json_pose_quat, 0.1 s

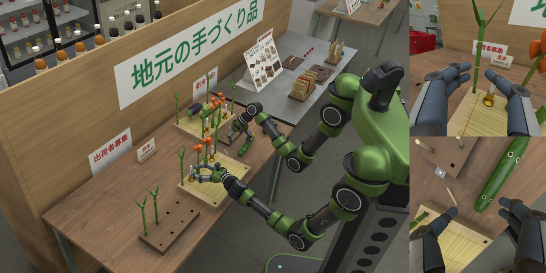R 480 -479 89, -4 -7 -100, -96 -26 6, 74, tips 0 -46 145, 12 45 146, -12 45 146. L 669 -144 152, 99 -11 -6, -11 -99 2, 24, tips 0 21 146, 12 -20 146, -12 -20 147. Base. Camera 466 1050 1372, 10 -76 -64, -99 -16 3
{"right": {"position": [0.480, -0.479, 0.089], "rotation": [0.040, 0.792, -0.609, 0.004], "gripper": 0.074, "thumb": [0.000, -0.046, 0.145], "index": [0.012, 0.045, 0.146], "middle": [-0.012, 0.045, 0.146]}, "left": {"position": [0.669, -0.144, 0.152], "rotation": [0.047, 0.729, -0.034, 0.682], "gripper": 0.024, "thumb": [0.000, 0.021, 0.146], "index": [0.012, -0.020, 0.146], "middle": [-0.012, -0.020, 0.147]}, "base": [0.000, 0.000, 0.000]}

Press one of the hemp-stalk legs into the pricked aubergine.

{"right": {"position": [0.487, -0.477, 0.084], "rotation": [0.019, 0.790, -0.613, 0.006], "gripper": 0.051, "thumb": [0.000, -0.033, 0.130], "index": [0.012, 0.032, 0.131], "middle": [-0.012, 0.032, 0.131]}, "left": {"gripper": 0.025, "thumb": [0.000, 0.022, 0.146], "middle": [-0.012, -0.021, 0.147]}}
